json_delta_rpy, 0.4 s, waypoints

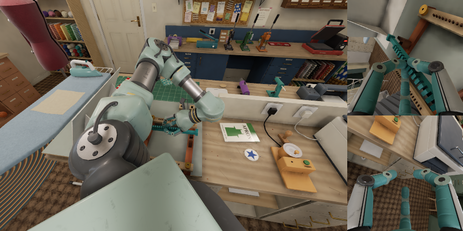R 540 -297 1100, 65 38 -66, 63 -76 18, 40, tips 0 -28 147, 24 13 147, -24 14 147. L 254 425 1050, -55 55 -63, 84 40 -38, 6, tips 0 14 146, 5 -3 143, -11 -6 146. Base. Head 57 46. Camera 68 68 1541, 37 59 -72, 84 -54 0

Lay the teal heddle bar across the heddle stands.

{"right": {"position": {"x": 0.5, "y": 0.4, "z": -0.1}, "thumb": {"thumb_x": 0.0, "thumb_y": -0.1, "thumb_z": 0.0}, "index": {"index_x": 0.1, "index_y": 0.0, "index_z": 0.1}, "middle": {"middle_x": -0.6, "middle_y": 0.5, "middle_z": -0.4}}, "left": {"position": {"x": 0.6, "y": -0.1, "z": -6.8}, "rotation": {"roll": -0.1, "pitch": 0.1, "yaw": 0.2}, "grip": 0.00, "thumb": {"thumb_x": 0.0, "thumb_y": -8.0, "thumb_z": -4.0}, "index": {"index_x": -1.0, "index_y": 1.0, "index_z": -1.0}, "middle": {"middle_x": 7.4, "middle_y": 9.4, "middle_z": -5.9}}, "base": {"forward": 0.0, "left": -0.1, "turn_left": 0.0}}
